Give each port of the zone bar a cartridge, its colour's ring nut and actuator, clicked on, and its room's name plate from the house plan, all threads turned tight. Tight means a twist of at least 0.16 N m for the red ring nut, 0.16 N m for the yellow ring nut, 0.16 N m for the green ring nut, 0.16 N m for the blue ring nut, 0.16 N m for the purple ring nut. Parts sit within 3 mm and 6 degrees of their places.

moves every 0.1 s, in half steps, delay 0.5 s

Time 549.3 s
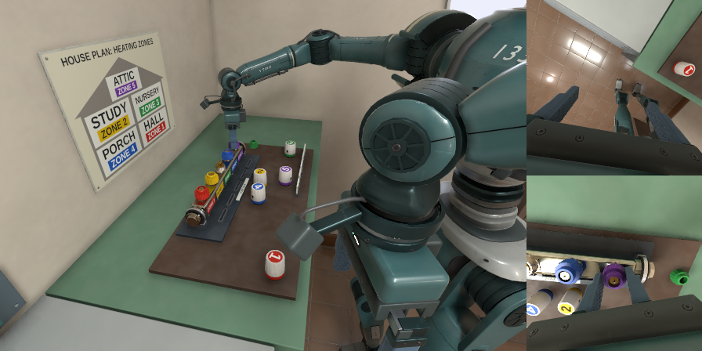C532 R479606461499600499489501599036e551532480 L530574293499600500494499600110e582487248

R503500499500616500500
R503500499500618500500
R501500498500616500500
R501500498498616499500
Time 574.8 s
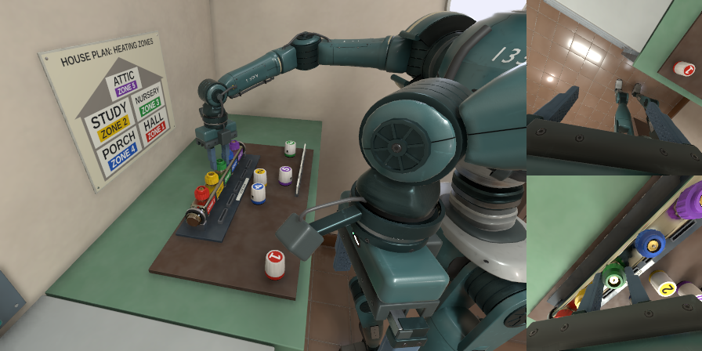C532 R472605426499600499583501555035e536532462 L530574293499600500494500600110e582488248

R500500500500616500500
R501500498500618500500
R501500498500618500500
R501500498500616500500e497492497
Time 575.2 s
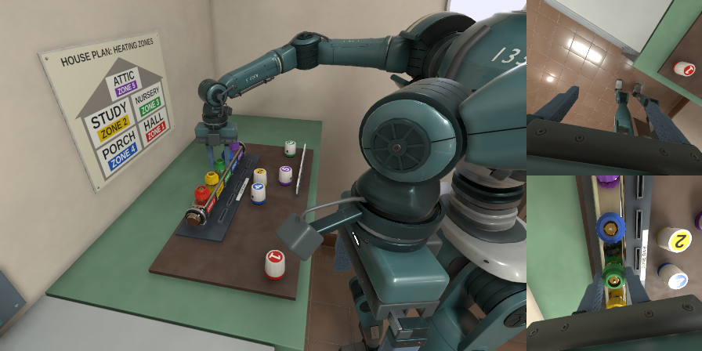C532 R472605426499600499597500475035e536532462 L530574293499600500494500600110e582488248

R501500498500614500500
R501500498500616500500
R501500498500616500500
R501500498500616500500
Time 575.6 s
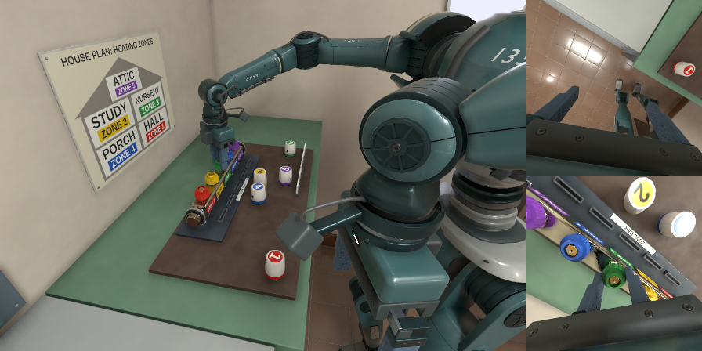C532 R472605426499600499546500411035e536532462 L530574293499600500494500600110e582488248

R501500498500616500500
R501500498500618500500e499492497
R501500498500616500500
R501500498500616500500
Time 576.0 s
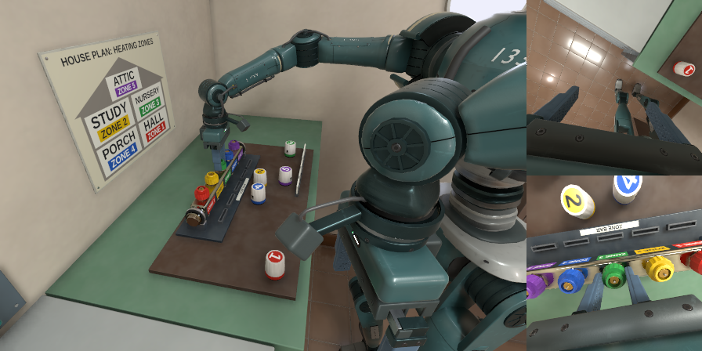C532 R472605426499600499465499406035e536530462 L530574294499600500494500600110e582488248

R500500500500618500500
R500500500500616500500
R500500500500616500500
R500500500500608500500e497492497
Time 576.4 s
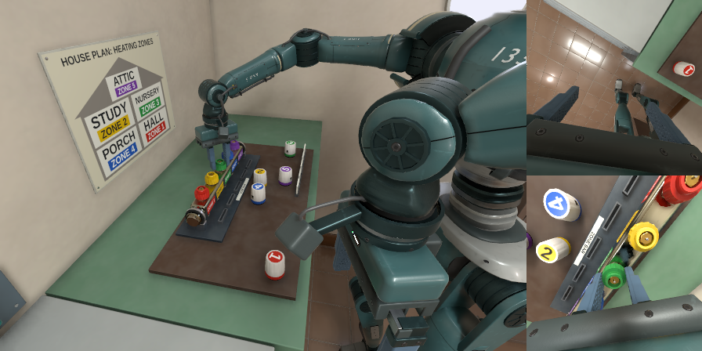C532 R472605426499600499407499462035e536529462 L530574294499600500494499600110e582487248

R500500500500570500500
R500500500500528500500
hold
hold
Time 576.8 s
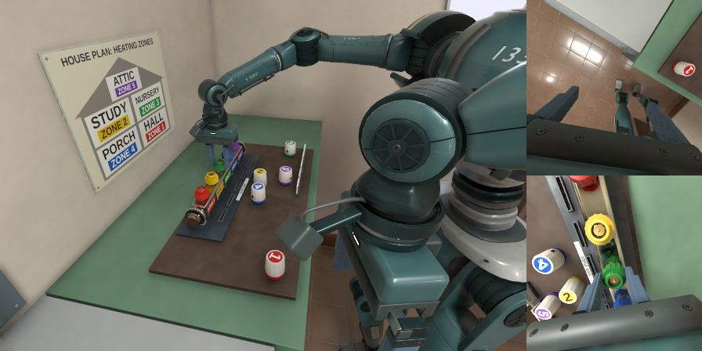C532 R472605426499600500410499543035e536529462 L530574293499600500494500600110e582487248

R500500500500500500510
hold
hold
hold
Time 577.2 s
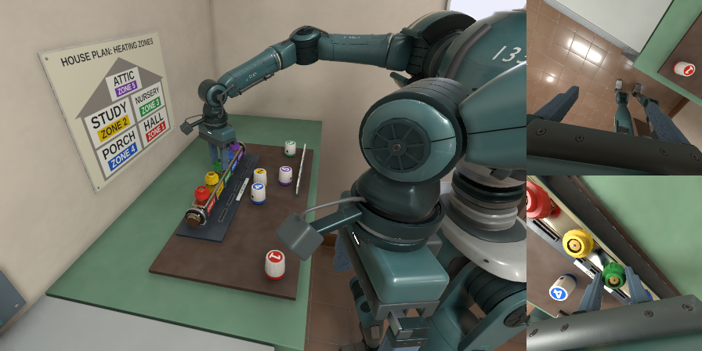C532 R472605426499600499428500569035e536528461 L530574293499600500494500600110e582487248

R500500500500492500500
R500500500500454500500
R500500500500412500500
R500500500500390500500
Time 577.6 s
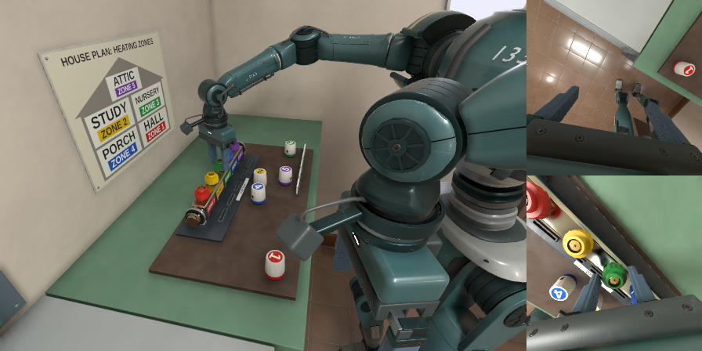C532 R472605426499600499428500569045e536528461 L530574293499600500494499600110e582487248

R500500500500384500500
R500502500500384500500
R500500500500386500500
R500500500500384500500
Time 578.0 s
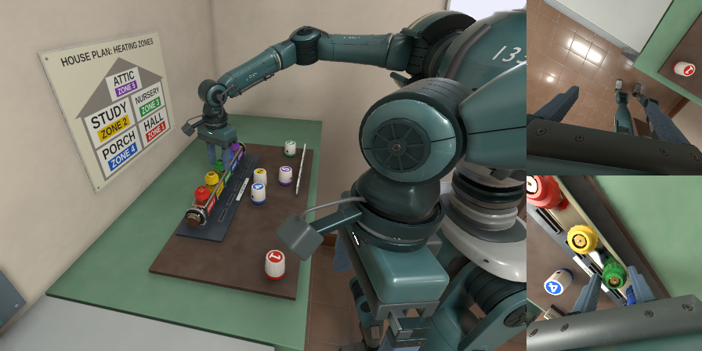C532 R472605426499600499410500544045e536529461 L530574293499600500494499600110e582487248

R500500500500382500500
R500500500500384500500e500496500
R502500501500386500500
R500500500500384500500
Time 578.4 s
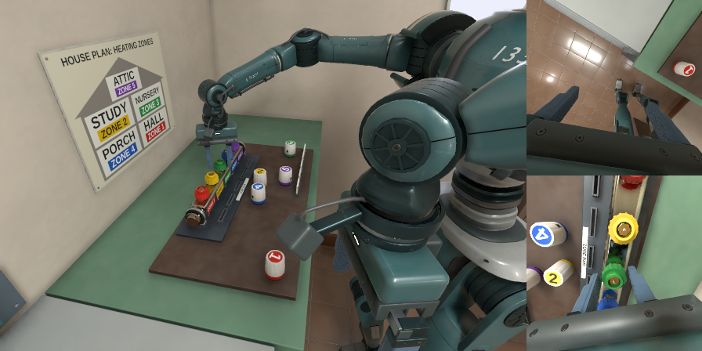C532 R472606426499600499407499463045e536530462 L530574293499600500494499600110e582487248

R500500500500384500500
R500500500500382500500
R500500500500384500500
R500500500500384500500
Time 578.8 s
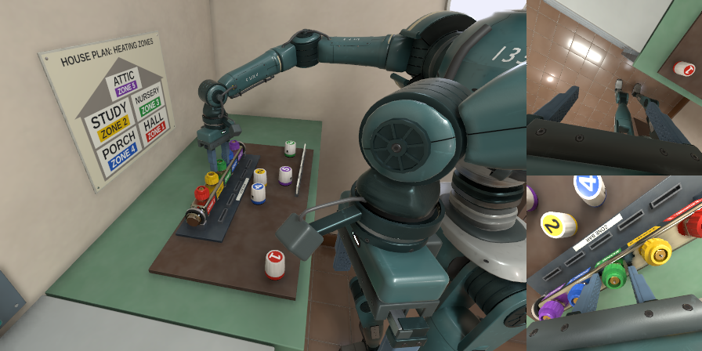C532 R472606426499600499465499406045e536530462 L530574293499600500494500600110e582487248

R500500500500384500500
R500500500500382500500
R499500502500384500500
R499500502500386500500e498500499
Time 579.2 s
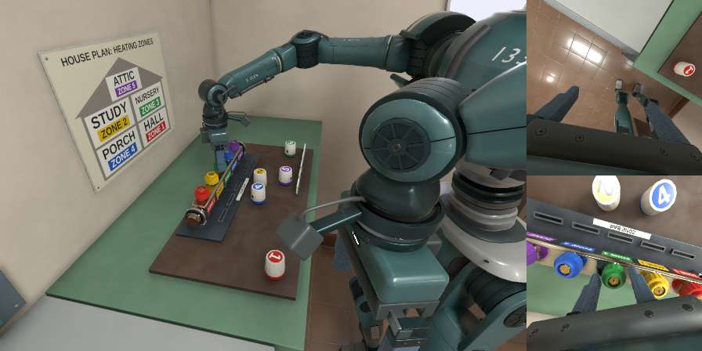C532 R472606426499600500546500411045e536531462 L530574293499600500494499600110e582487248

R500500500500384500500
R499500497500384500500
R500500500500384500500
R500500500500384500500
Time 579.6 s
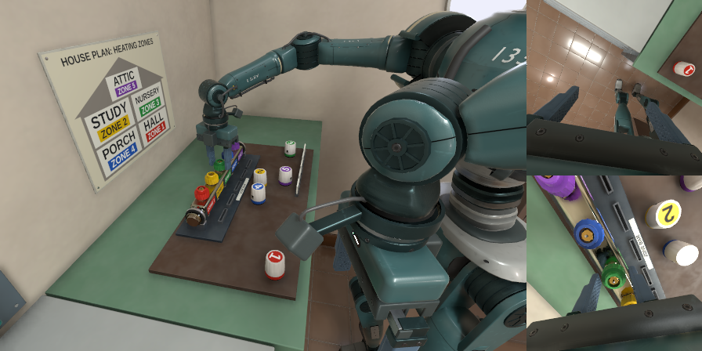C532 R472606426499600499597501475045e536532463 L530574293499600500494499600110e582487248

R500500500500386500500
R500500500501382498500e501498498
R500500500501384498500
R498500499500384500500
